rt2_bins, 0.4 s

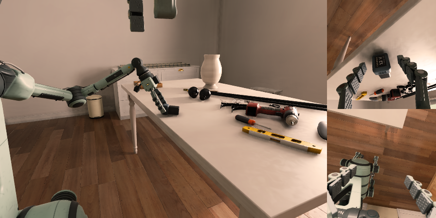R 438 -201 324, 0 0 -100, 0 -100 0, 116. L 665 330 35, 43 -25 -87, 50 87 0, 82. Camera 354 -470 286, 34 89 -29, 93 -37 -2

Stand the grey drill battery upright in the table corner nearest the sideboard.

0 128 128 128 128 128 128 0 131 126 123 128 128 127 170
